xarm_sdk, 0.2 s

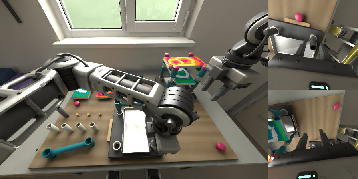R 344 -300 209, 0 0 -100, -99 -10 0, 42. L 218 -86 105, -1 0 -100, -100 1 1, 44. Base. Head -2 45. Camera 121 -3 460, 71 -3 -71, -4 -100 0
right.set_servo_cartesian([344.3, -299.8, 209.3, 179.7, 0.0, -84.2])
right.set_gripper_position(322)
left.set_servo_cartesian([218.0, -86.3, 104.5, 179.6, 0.0, -90.4])
left.set_gripper_position(341)
base.move(0.0, 0.0, 0.0)
head.move(-2.1, 44.9)

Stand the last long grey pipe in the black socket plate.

right.set_servo_cartesian([344.2, -299.7, 209.3, 179.7, 0.0, -84.2])
left.set_servo_cartesian([219.7, -79.1, 137.0, 179.6, 0.0, -89.9])
base.move(-0.1, 0.0, 0.0)
